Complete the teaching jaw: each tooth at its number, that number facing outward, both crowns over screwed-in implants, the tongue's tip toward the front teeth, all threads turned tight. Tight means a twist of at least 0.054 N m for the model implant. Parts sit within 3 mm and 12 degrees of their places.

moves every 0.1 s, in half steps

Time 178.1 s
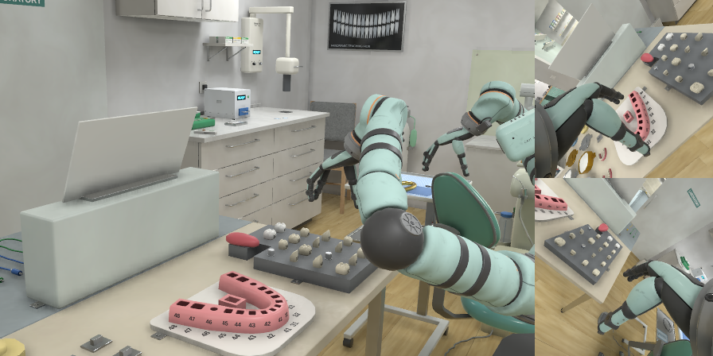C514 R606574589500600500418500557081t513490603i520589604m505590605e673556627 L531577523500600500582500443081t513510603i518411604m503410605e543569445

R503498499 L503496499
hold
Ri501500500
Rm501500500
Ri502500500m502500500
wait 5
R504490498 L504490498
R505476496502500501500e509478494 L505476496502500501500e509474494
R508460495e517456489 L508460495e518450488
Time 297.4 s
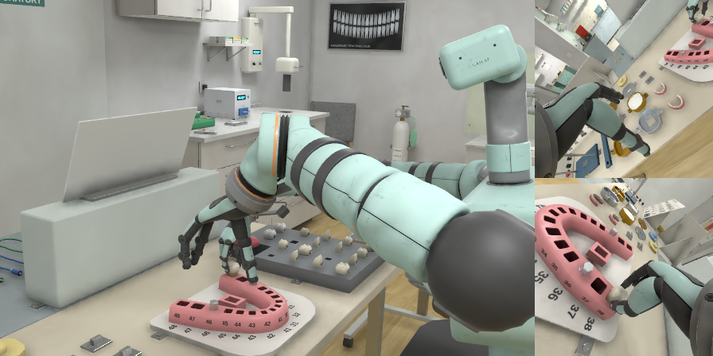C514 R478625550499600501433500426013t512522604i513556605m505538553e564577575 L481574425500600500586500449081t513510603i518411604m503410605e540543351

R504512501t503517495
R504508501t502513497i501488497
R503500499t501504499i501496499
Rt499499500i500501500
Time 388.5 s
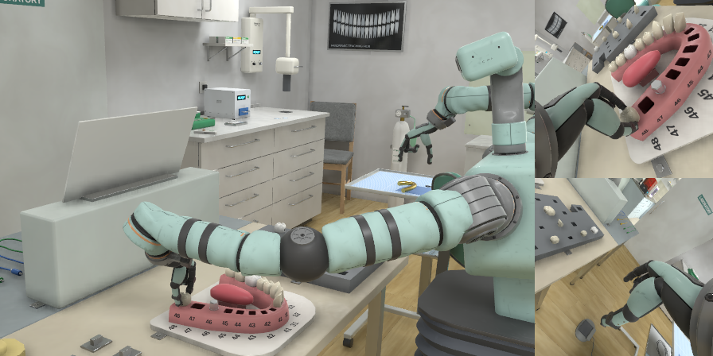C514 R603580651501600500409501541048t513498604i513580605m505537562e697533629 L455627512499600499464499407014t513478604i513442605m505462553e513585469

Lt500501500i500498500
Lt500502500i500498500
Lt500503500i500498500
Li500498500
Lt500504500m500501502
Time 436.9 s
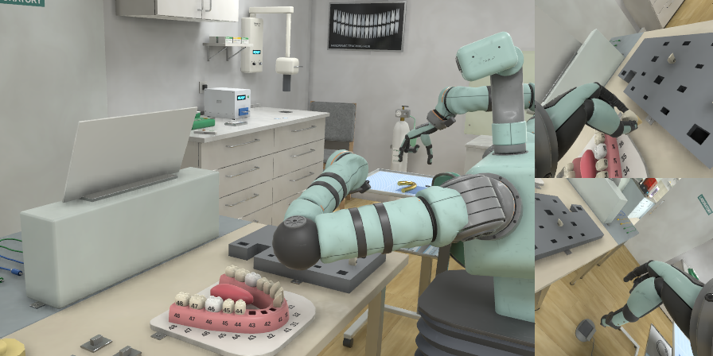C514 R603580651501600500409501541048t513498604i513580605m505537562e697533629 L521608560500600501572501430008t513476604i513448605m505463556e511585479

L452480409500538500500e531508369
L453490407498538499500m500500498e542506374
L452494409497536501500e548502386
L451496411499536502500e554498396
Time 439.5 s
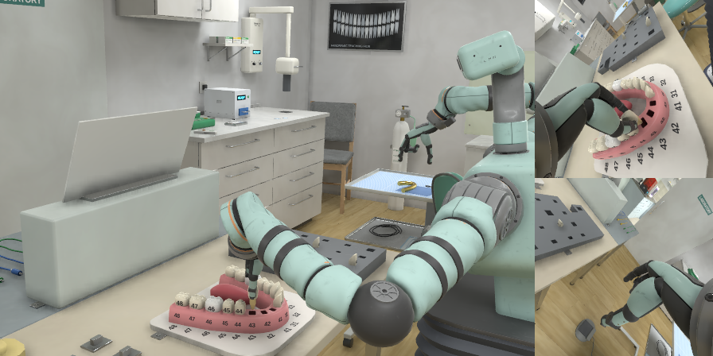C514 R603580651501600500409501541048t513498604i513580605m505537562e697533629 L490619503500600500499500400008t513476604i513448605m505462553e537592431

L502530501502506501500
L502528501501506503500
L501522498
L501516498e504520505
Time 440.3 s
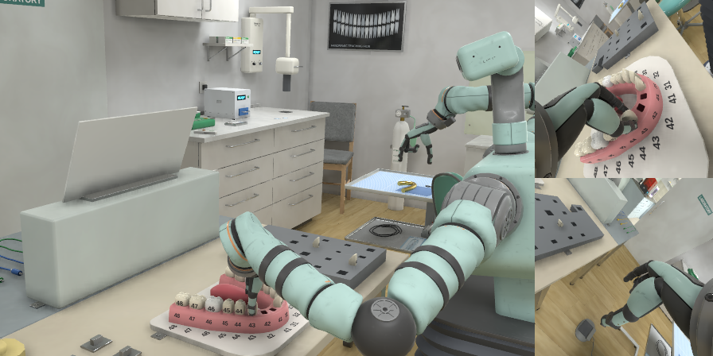C514 R603580651501600500409501541048t513498604i513580605m505537562e697533629 L490627504499600501496501400009t513476604i513446605m505462553e539599432

L501496498i500499500
L501496498t500502500i500499500
Lt500503500i500498500
Lt500505500i500497500
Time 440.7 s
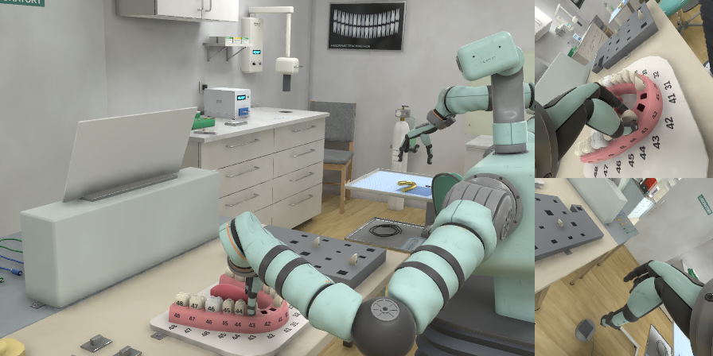C514 R603580651501600500409501541048t513498604i513580605m505537562e697533629 L490627504499600501496501400012t513478604i513444605m505462553e539599432

Lt500501500i500499500
L503482499t500503500i500497500m500501502
L503462499m500500505
L512446510500494500500m500500505
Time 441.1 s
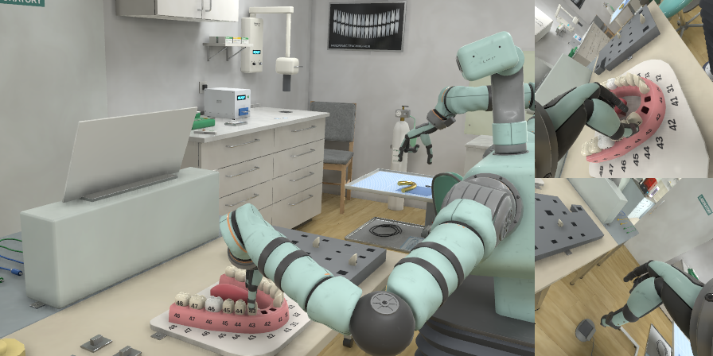C514 R603580651501600500409501541048t513498604i513580605m505537562e697533629 L491622504499600501497501400017t513481604i513441605m505463555e538597431

L527438532501484498500t500501500m500500505
L544448553501476498500i500499500
L559466567500472500500e487482506
L563480575500470500500m500500502e480490516
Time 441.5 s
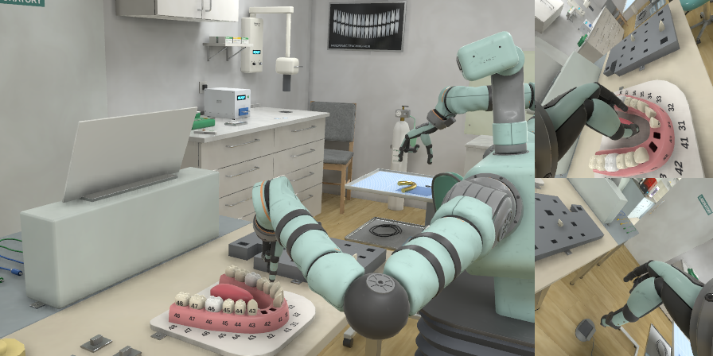C514 R603580651501600500409501541048t513498604i513580605m505537562e697533629 L501612516499600500516500401018t512482604i513440605m505463559e536590431

L566490579503468499500e473490523
L567494580503468499500m500500502e464494536
L567496580503468499500e454500556
L567496580503468499500e446506572
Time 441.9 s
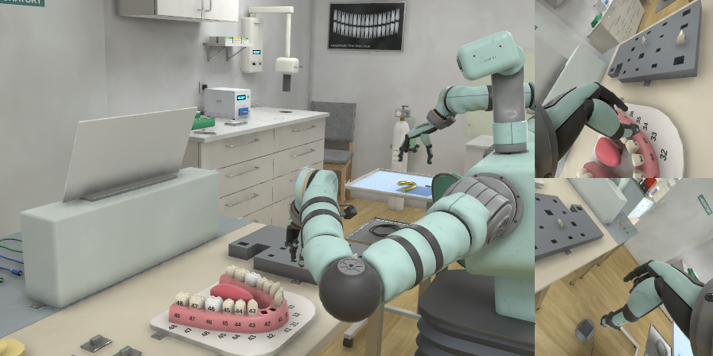C514 R603580651502600500409501541048t513498604i513580605m505537562e697533630 L515612534499600500540500408018t512482604i513440605m505463561e528588439

L567498580503470499500m500500501e441510593
L564496580501470498500e441508612
L566496579501468498500e447500628
L568496578503468499500e455488638
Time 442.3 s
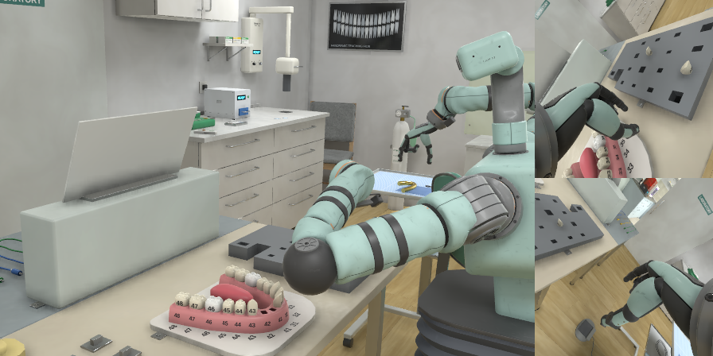C514 R603580651502600500409501541048t513498604i513580605m505537562e697533629 L529612551499600500560500420018t512482604i513440605m505463562e515588463

L567496580503470499500e466474647
L566498579501470498500e480462652
L565500576501468498500e496454648
L560510568501470498500e511458634
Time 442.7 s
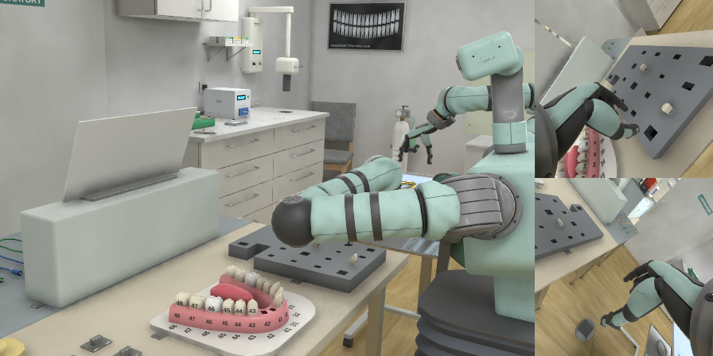C514 R603580651502600500409501541048t513498604i513580605m505537562e697533629 L544613569499600500577500436018t512482604i513440605m505463562e510580497

L551520557501474498500e520470609
L537528539501480498500e521492574
L520530520503488499500e516514537
L508522505503494499500e508520513
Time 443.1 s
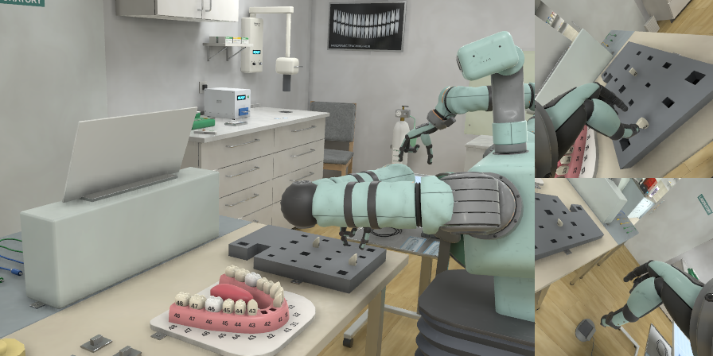C514 R603580651501600500409501541048t513498604i513580605m505537562e697533629 L550620577500600500585500447018t512482604i513440605m505463562e514577514

hold
L502500497
L501498498
hold
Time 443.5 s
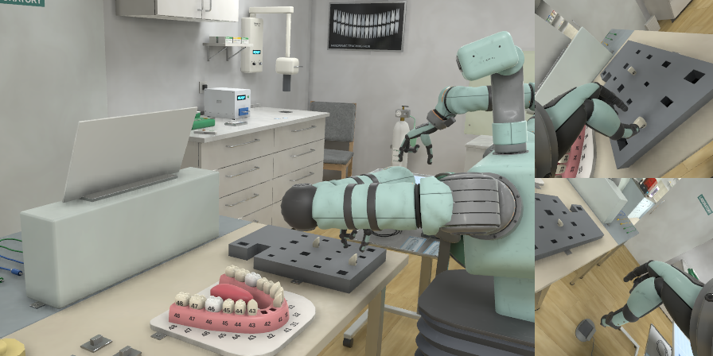C514 R603580651501600500409501541048t513498604i513580605m505537562e697533629 L550620577500600500585500447018t512482604i513440605m505463562e515578515

L501506498
L501520496
L501528496
L499528497t500499500
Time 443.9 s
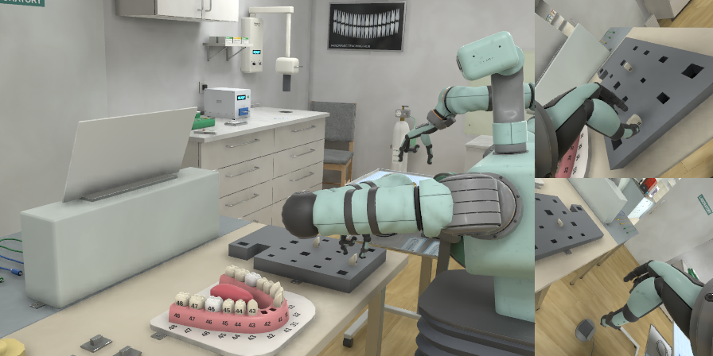C514 R603580651501600500409501541048t513498604i513580605m505537562e697533629 L550625577500600500585500447018t512482604i513440605m505463562e515582514

L501522498t500495500i500505500
L502516497500500500500
L502510497t500495500i500505500
L499504497t500496500i500505500
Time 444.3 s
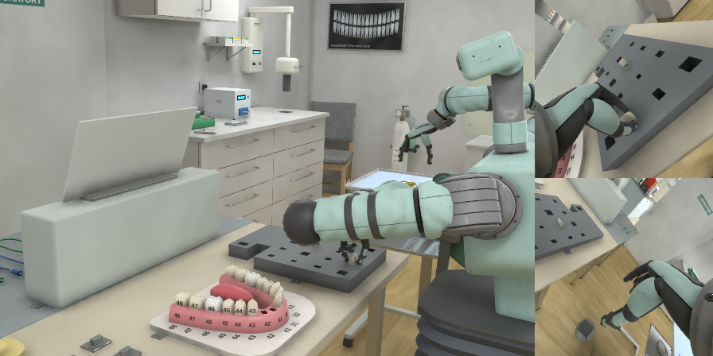C514 R603580651501600500409501541048t513498604i513580605m505537562e697533629 L550629577500600500585500447010t513477604i513444605m505463562e516586513

L499500497t500496500i500505500
Lt500496500
Lt500497499i500504499
Lt501492497i502509497m500500499
Lt501487496i502514495m500500497
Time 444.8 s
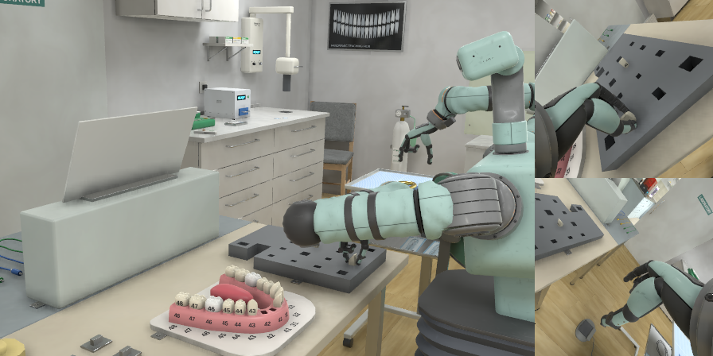C514 R603580651501600500409501541048t513498604i513580605m505537562e697533629 L550629577500600500585500447006t513474604i513448605m505463562e516586513

Lt501486495
Li502513495m500500497
L501496496t501486495i502513495m500500497
Lt501486496
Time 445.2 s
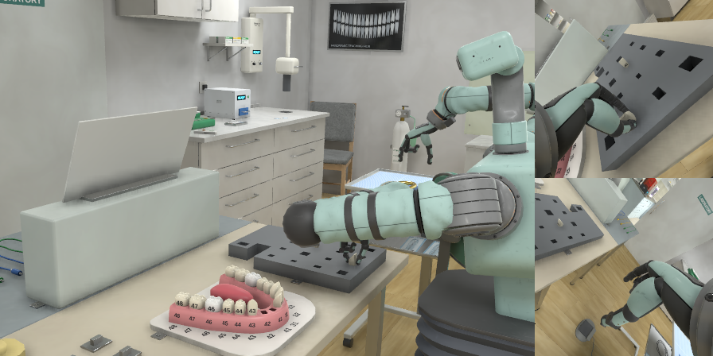C514 R603580651501600500409501541048t513498604i513580605m505537562e697533629 L550629577500600500585500447005t513473604i513449605m505463558e516586513

Lm500500497
hold
hold
L501474496m500500498
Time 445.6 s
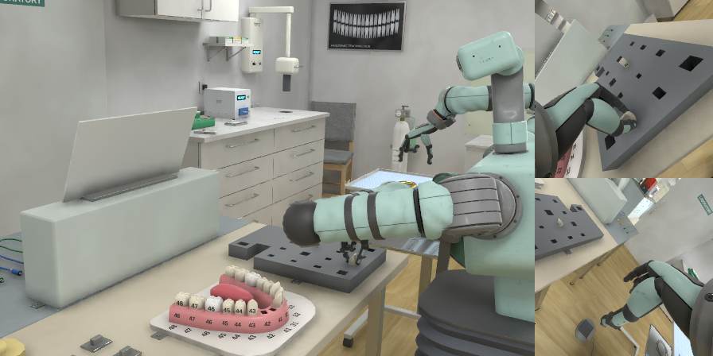C514 R603580651501600500409501541048t513498604i513580605m505537562e697533629 L550629577500600500585500447005t513473604i513449605m506463555e516586513

L501450496e492464505
L495430490500504500500e489452495
L487418480500510500500e482446476
L470428454500514500500e477468437
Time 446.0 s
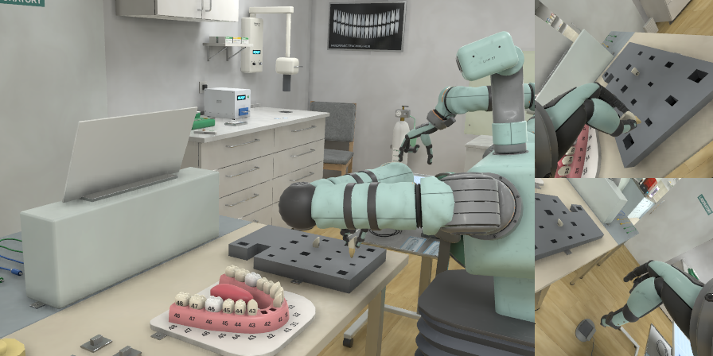C514 R603580651501600500409501541048t513498604i513580605m505537562e697533629 L549615575500600500583500444005t513473604i513449605m506463554e513576511

L451446432500518500500e476502398
L441464418500522500500e485528370
L439480415499522502500e497540362
L439490415499522502500e514542358
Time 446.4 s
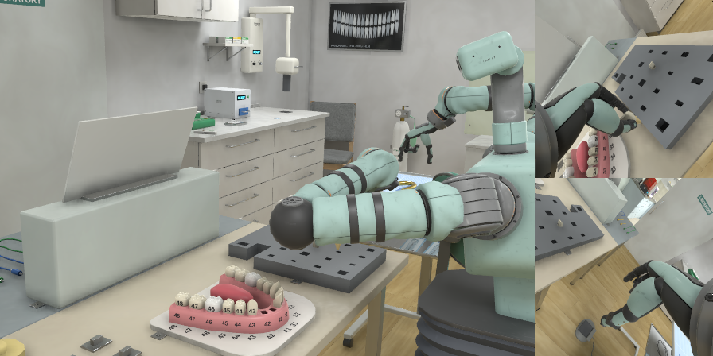C514 R603580651501600500409501541048t513498604i513580605m505537562e697533629 L537607559500600501573500432005t513473604i513449605m506463554e510579484

L439496415498520499500e529540354
L438498412498520499500e544530357
L437498413499522502500e555520364
L437500413499522502500e564512380
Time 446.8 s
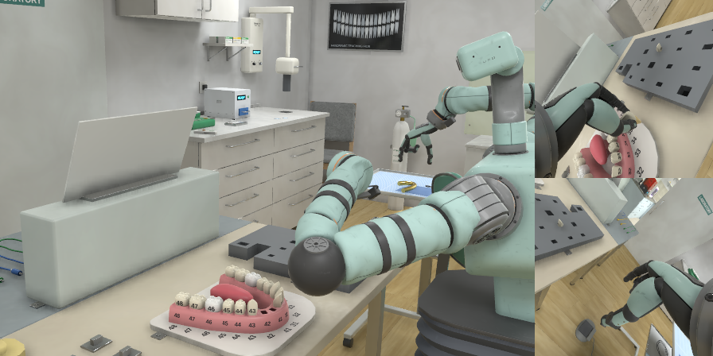C514 R603580651501600500409501541048t513498604i513580605m505537562e697533629 L523607540501600500561500421005t513473604i513449605m506463554e519586453

L439498415499520502500e567506398
L439498415499520502500e566508414
L439500415499522502500e562512431
L438502416499522502500e553520451
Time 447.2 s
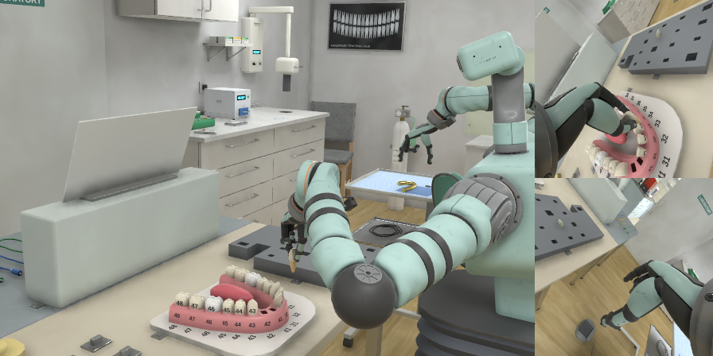C514 R603580651501600500409501541048t513498604i513580605m505537562e697533629 L509607521501600501547500412005t513473604i513449605m506463554e533588433

L439506417499520502500e543528471
L451520429499518502500
L461534446497514501500
L478540469
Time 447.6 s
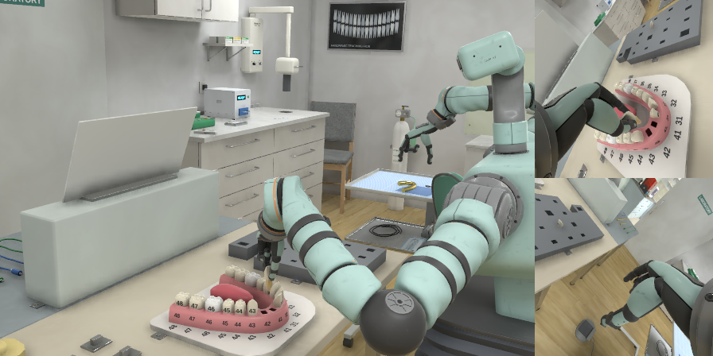C514 R603580651501600500409501541048t513498604i513580605m505537562e697533630 L497611506500600501535501406005t513473604i513449605m506463554e542595428

L493538486
L499522494
hold
hold
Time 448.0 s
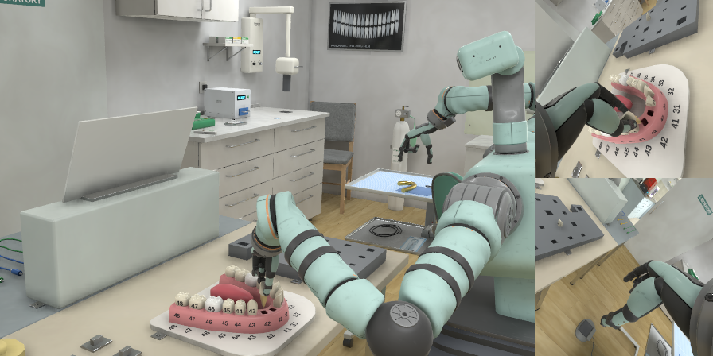C514 R603580651501600500409501541048t513498604i513580605m505537562e697533629 L496617504500600500535500406005t513473604i513449605m506463554e544598428

hold
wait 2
L503496502
hold
L502498501
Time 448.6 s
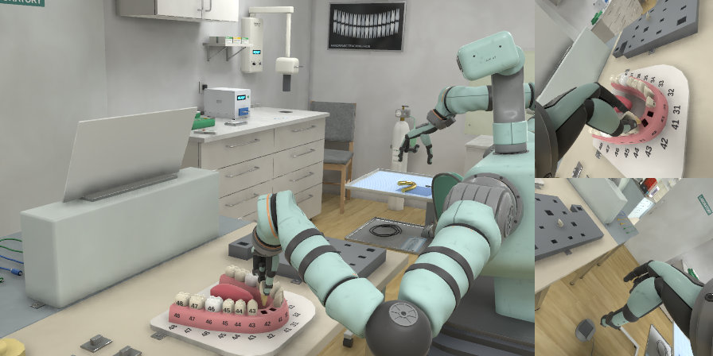C514 R603580651501600500409501541048t513498604i513580605m505537562e697533629 L496617504500600500535500406005t513473604i513449605m506463554e543598428

hold
hold
L503512499500502500500
L504526501e509528508
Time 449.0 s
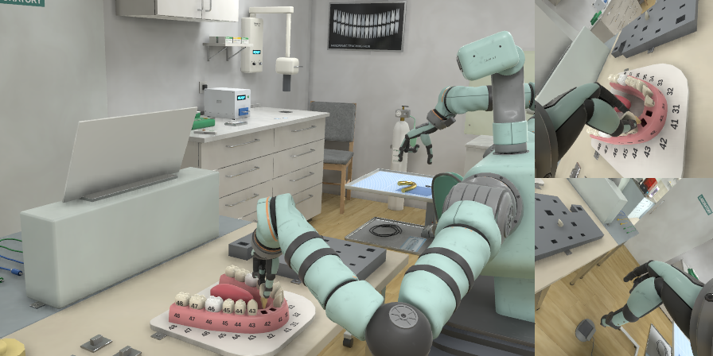C514 R603580651501600500409501541048t513498604i513580605m505537562e697533629 L496619505500600500534500406005t513473604i513449605m506463554e544599428

L504530501500504500500
L503528499
L501522498
L501518498499500502500
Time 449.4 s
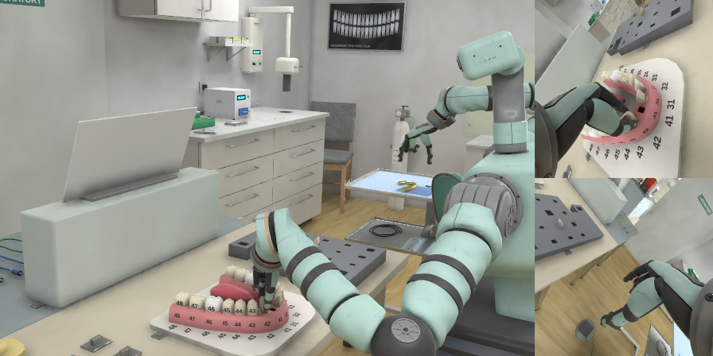C514 R603580651501600500409501541048t513498604i513580605m505537562e697533630 L496625505500600500533500405005t513473604i513449605m506463554e546605430

L503514499
L503508499t501489497i501510497m500500499
Lt500496499i500503499
L501496498t500501500i500499500m500500501
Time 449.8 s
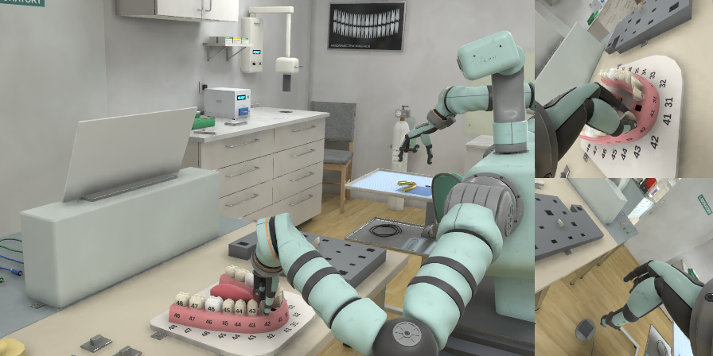C514 R603580651501600500409501541048t513498604i513580605m505537562e697533630 L496627505500600499532499405006t513474604i513448605m506463553e547606430

Lt500501500i500499500m500500501
Lt500502500i500499500
Lt500503500i500498500
L503496499t500504500i500497500
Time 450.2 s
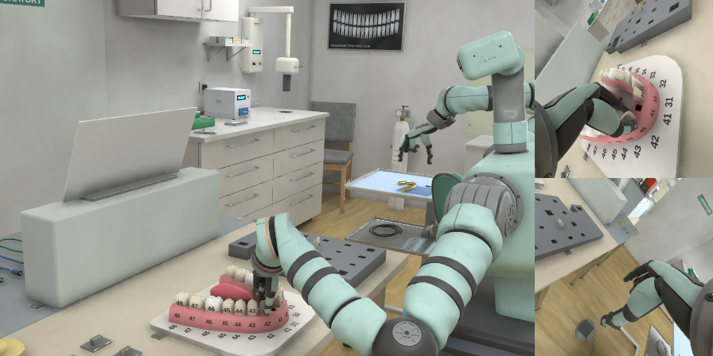C514 R603580651501600500409501541048t513498604i513580605m505537562e697533630 L496627505500600499532499405010t513476604i513445605m506463554e547606430

Lt500501500i500500499
L503480499t500504500i500496500m500501502
L502458501m500500505
L506444516500496500500
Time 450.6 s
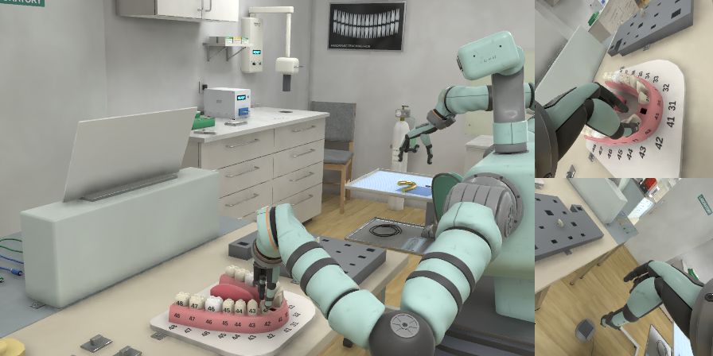C514 R603580651501600500409501541048t513498604i513580605m505537562e697533630 L496621505500600499533499406015t512480604i513442605m506463557e545603429

L514438540500490500500m500500505e461460508
L524448566500486500500i500499500m500500504e451466523
L531468585502484501500m500500502e446476539
L533482596503482499500m500500502e442486555
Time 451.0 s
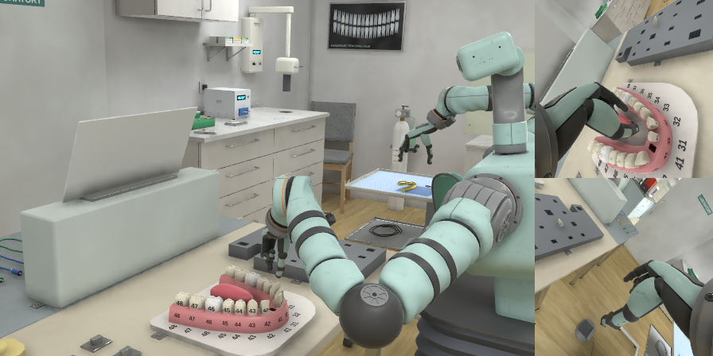C514 R603580651502600500409501541048t513498604i513580605m505537562e697533629 L502613521499600499543499410016t512481604i513441605m506463561e535595434

L534490598503482499500e441496569
L534494598503482499500e441502583
L534496598503482499500e446508594
L535496600502482501500e449508603
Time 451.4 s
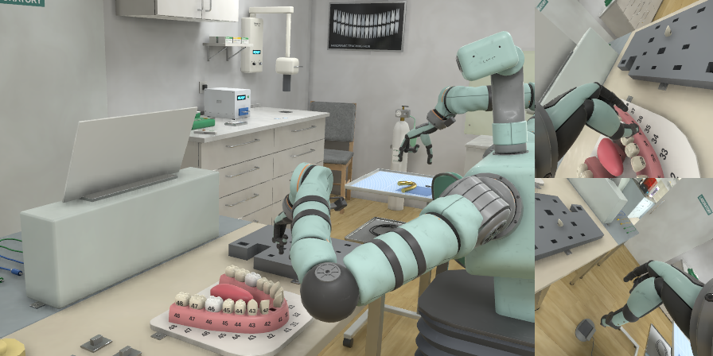C514 R603580651502600501409501541048t513498604i513580605m505537562e697533629 L509612543500600499556499417016t512481604i513440605m506463562e522594452

L537496601502482501500e457506610
L537496601503482499500e465504616
L535496600503482499500e475500618
L534496598502482501500e484496619
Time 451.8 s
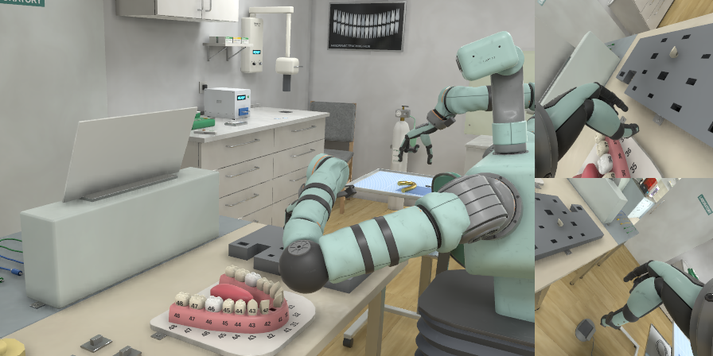C514 R603580651502600500409501541048t513498604i513580605m505537562e697533629 L516612565500600499567499426016t512481604i513440605m506463562e514594477

L536496598502482501500e494492618
L536496598502482501500e503490616
L535498600502482501500e513488616
L535500597502484501500e523490611
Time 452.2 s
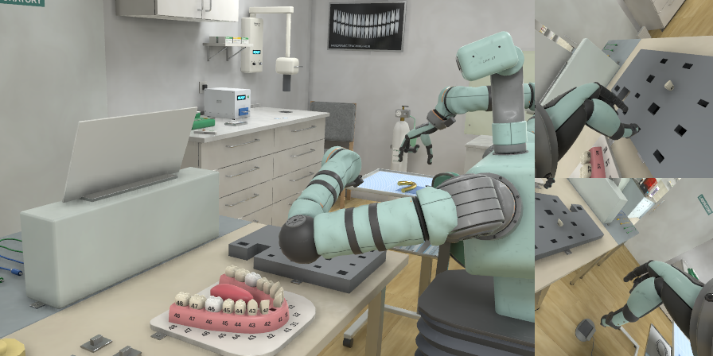C514 R603580651502600500409501541048t513498604i513580605m505537562e697533629 L523612587500600499577499436016t512481604i513440605m506463562e514591503

L534502594503484499500
L532512586503484499500
L527522572502486501500
L519530548502490501500
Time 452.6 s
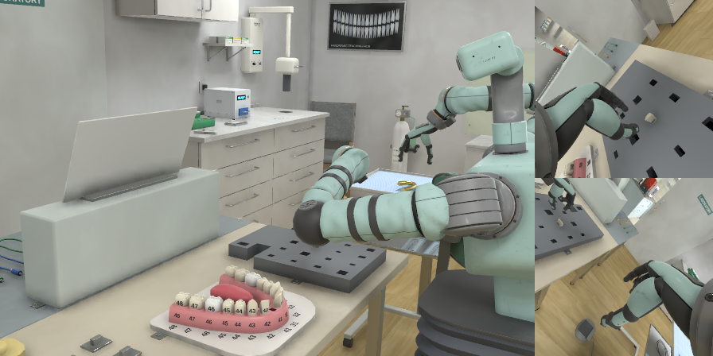C514 R603580651501600500409501541048t513498604i513580605m505537562e697533629 L529616605500600499584500445016t512481604i513440605m506463562e521589523

L512534525503494499500
L506526509503496499500
hold
hold
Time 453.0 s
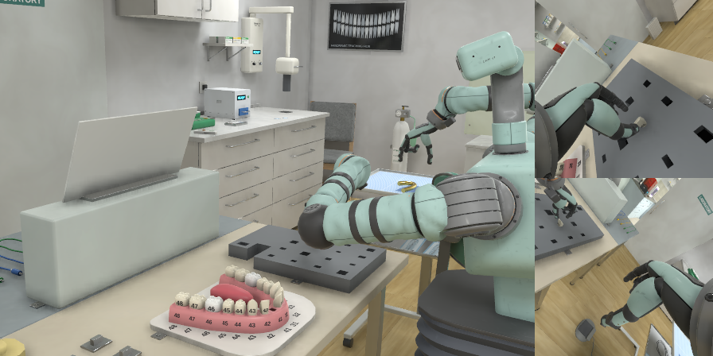C514 R603580651501600500409501541048t513498604i513580605m505537562e697533629 L530620607500600500585500447016t512481604i513440605m506463562e524592526

hold
hold
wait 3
L501512496
L498526496
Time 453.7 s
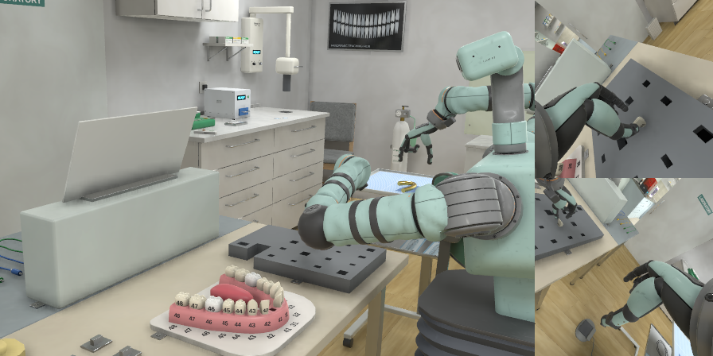C514 R603580651501600500409501541048t513498604i513580605m505537562e697533629 L530622607500600500585500447016t512481604i513440605m506463562e524593525

L499528497
L501526498t500497500i500502500
L501520496t500495500i500508500
L501514496i500504500
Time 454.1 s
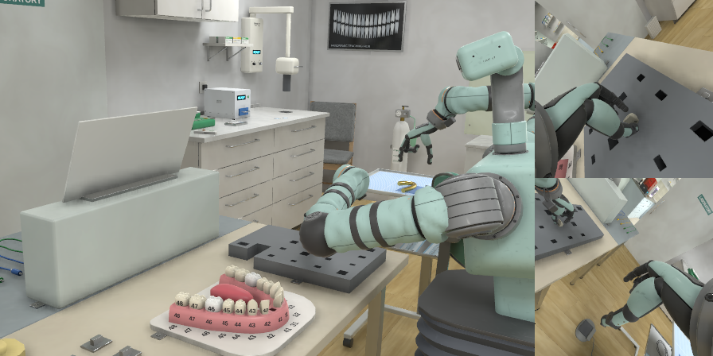C514 R603580651501600500409501541048t513498604i513580605m505537562e697533629 L530628607500600500585500447013t513479604i513442605m506463562e525596524

L501506498t500496500i500505500
L501502498t500496500i500504500
hold
Li500502500
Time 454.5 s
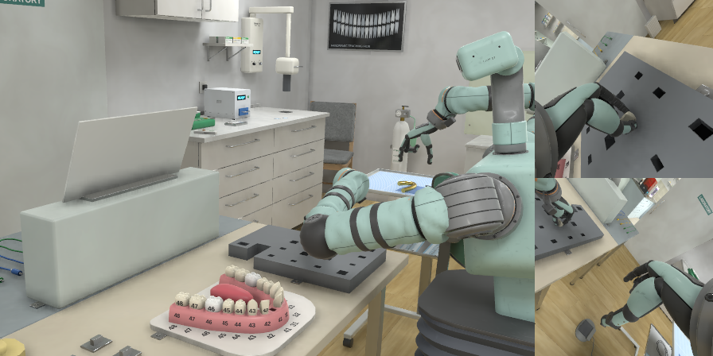C514 R603580651501600500409501541048t513498604i513580605m505537562e697533629 L530629607500600500585500447006t513475604i513448606m506463562e525597524

Lt501495499i501505499m500500499
Lt501490497i502511496m500500497
L501492498t501486495i502514494
L501472498i502513495m500500497
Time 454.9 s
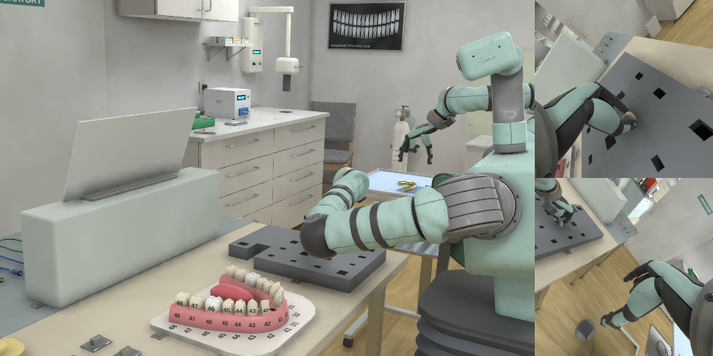C514 R603580651501600500409501541048t513498604i513580605m505537562e697533629 L530628607500600500585500447004t513473604i513450605m506463560e525596524

L501450496t501486495i502514495m500500497
L498430484
L494418472500502500500m500500497
L484428444500504500500
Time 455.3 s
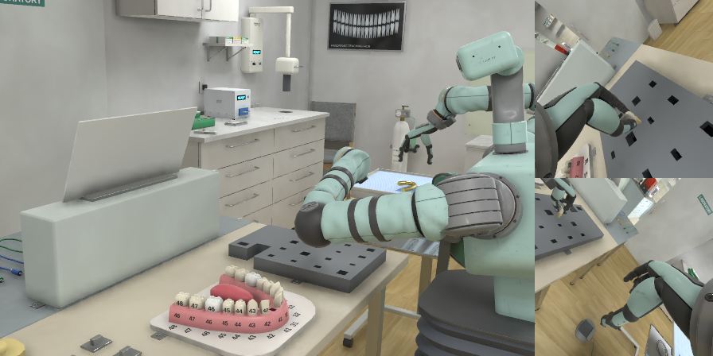C514 R603580651501600500409501541048t513498604i513580605m505537562e697533629 L529613603500600501584500446004t513473604i513449605m506463557e522590524

L475446417
L471466402498502499500m500500498
L471478398497504501500
L471488395497504501500
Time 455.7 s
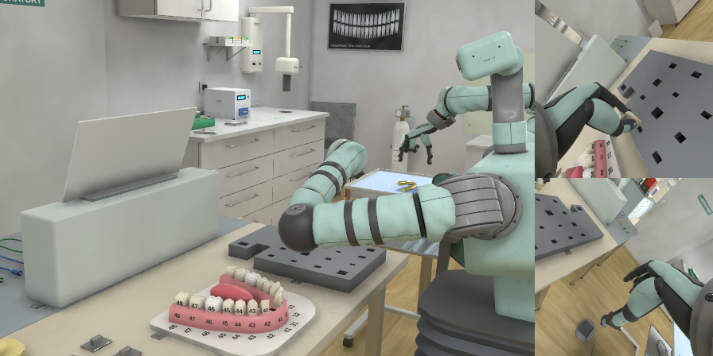C514 R603580651501600500409501541048t513498604i513580605m505537562e697533629 L522607582499600501583501444004t513473604i513449605m506463555e514586506

L471494395498504499500m500499498e483508398
L471498395e492514395
L471498395498502499500e500510390
L469498394497504501500e510508387
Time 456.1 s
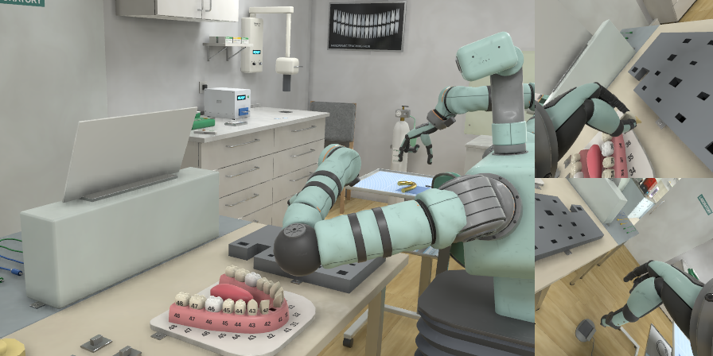C514 R603580651501600500409501541048t513498604i513580605m505537562e697533629 L516606560500600501581501442004t513473604i513449605m506462553e511589482

L469500394e521506384
L471500395498502499500e531504384
L471498395498504499500e541502386
L471500395e550498387
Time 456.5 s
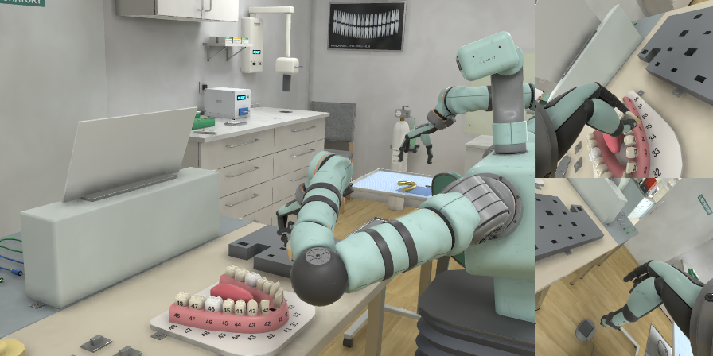C514 R603580651501600500409501541048t513498604i513580605m505537562e697533629 L509606537500600501580501440004t513473604i513449605m506462553e518590456

L470500397498504499500e560496394
L470502397e569500399
L471506398499502502500e574508417
L476520413497502501500e568530440
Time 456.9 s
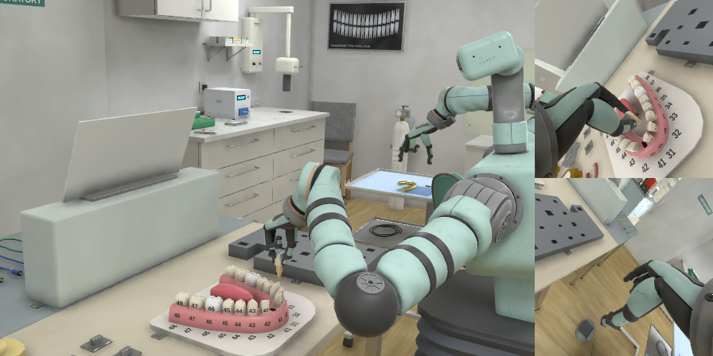C514 R603580651501600500409501541048t513498604i513580605m505537562e697533629 L502608515500600501578501438004t513473604i513449605m506462553e533591434

L480534432497502501500e560542460
L489540459
L496538481
L498522492
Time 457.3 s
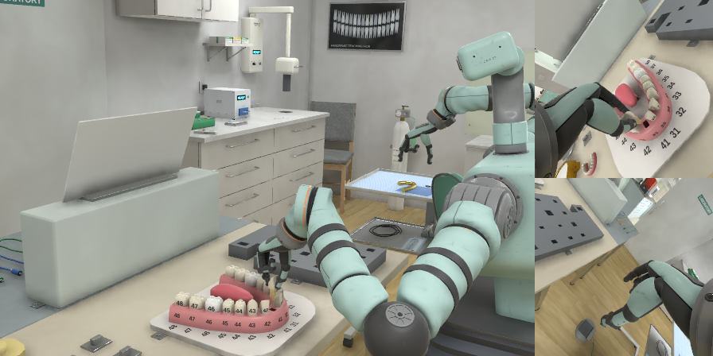C514 R603580651501600500409501541048t513498604i513580605m505537562e697533630 L500616508500600500578500437004t513473604i513449605m506462553e543599429

L502506497
hold
hold
hold
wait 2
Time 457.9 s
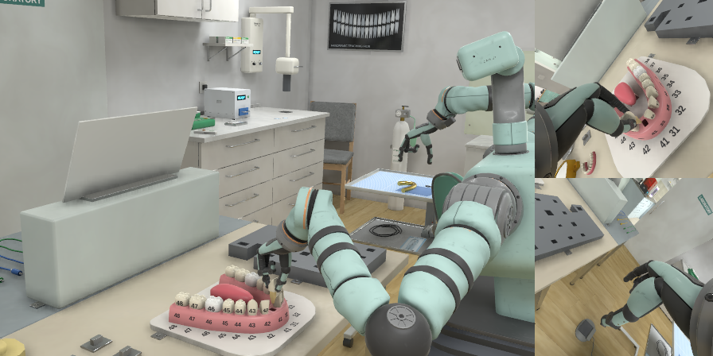C514 R603580651501600500409501541048t513498604i513580605m505537562e697533629 L500617507500600500578500437004t513473604i513449605m506462553e543600429

L500498500
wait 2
L503496499
hold
L503504499
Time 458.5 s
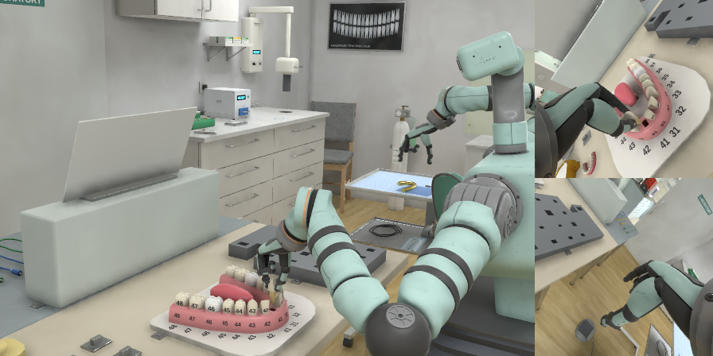C514 R603580651501600500409501541048t513498604i513580605m505537562e697533629 L500617508500600500578500437004t513473604i513449605m506462553e543600429

L503518499
L503528499
L503530499499502502500
L503526499e514530507
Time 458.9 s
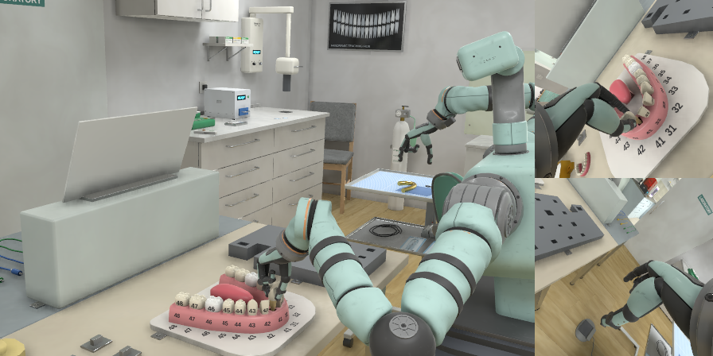C514 R603580651501600500409501541048t513498604i513580605m505537562e697533629 L500623508500600500577500437004t513473604i513449605m506462553e546604429

L503522499
L500516500
L500510500
L501504498t500493498i501507498
